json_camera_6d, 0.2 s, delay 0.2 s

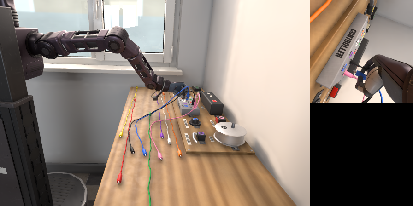R 169 -26 1000, 73 57 -39, 62 -30 72, 0, tips 15 30 89, 15 48 91, 5 38 53, -8 36 47, -18 35 43. Base. Camera 420, 3 -93 -36
{"arm": {"position": [0.169, -0.026, 1.000], "rotation": [-0.289, 0.766, 0.574, 0.624, -0.304, 0.720], "gripper": 0.000, "thumb": [0.015, 0.030, 0.089], "index": [0.015, 0.048, 0.091], "middle": [0.005, 0.038, 0.053], "ring": [-0.008, 0.036, 0.047], "little": [-0.018, 0.035, 0.043]}, "base": [0.000, 0.000, 0.000]}

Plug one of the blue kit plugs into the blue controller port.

{"arm": {"position": [0.169, -0.025, 1.001], "rotation": [-0.290, 0.765, 0.575, 0.624, -0.304, 0.719], "gripper": 0.000, "thumb": [0.019, 0.055, 0.071], "index": [0.021, 0.024, 0.071], "middle": [0.005, 0.038, 0.053], "ring": [-0.008, 0.035, 0.048], "little": [-0.018, 0.035, 0.043]}, "base": [0.000, 0.000, 0.000]}
